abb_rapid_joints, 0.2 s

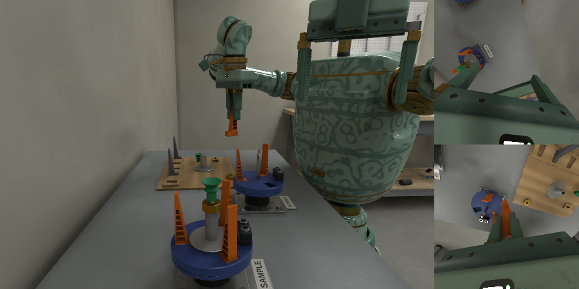R joints 110 12 -78 85 -129 132 20, 486 -20 237, -1 0 -100, 11 -99 0, 16. L joints 140 48 -113 77 160 -130 102, 525 354 313, 0 0 -100, -48 88 0, 110. Torso joints 278. Base. Camera 854 599 330, -44 -86 -24, -89 46 0
T_ROB_R: MoveAbsJ [110.5,12.2,-78.4,84.9,-128.8,132.3,20.0], vmax, fine, tool0;
T_ROB_R: g_MoveTo 15.7;
T_ROB_L: MoveAbsJ [139.9,47.9,-113.1,77.5,160.4,-129.9,102.4], vmax, fine, tool0;
T_ROB_L: g_MoveTo 110.0;
Set_torso [277.7];
Set_base [0.0,0.0,0.0];

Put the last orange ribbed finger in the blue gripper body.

T_ROB_R: MoveAbsJ [111.3,3.9,-75.4,78.9,-132.4,136.0,42.2], vmax, fine, tool0;
T_ROB_R: g_MoveTo 0.0;
Set_base [0.0,0.1,0.0];
